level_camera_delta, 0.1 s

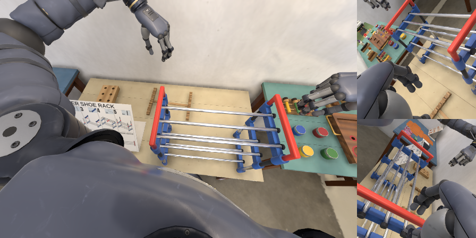R 368 309 180, -17 98 5, -97 -17 18, 25, tips 15 30 123, 23 69 125, 6 69 124, -10 40 65, -21 39 59. L -76 319 434, 0 100 -1, -87 0 50, 45, tips 15 -16 124, 24 -76 125, 7 -77 126, -10 -41 66, -22 -40 59. Base. Head 25 63. Camera 750, 0 89 45, 100 0 0

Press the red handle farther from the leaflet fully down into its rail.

R472502492496491485512t499491501i500503500m500503501r500500501l500500501 L500500500500500500499t500500500i500500500r500500500l500500500 B500500500
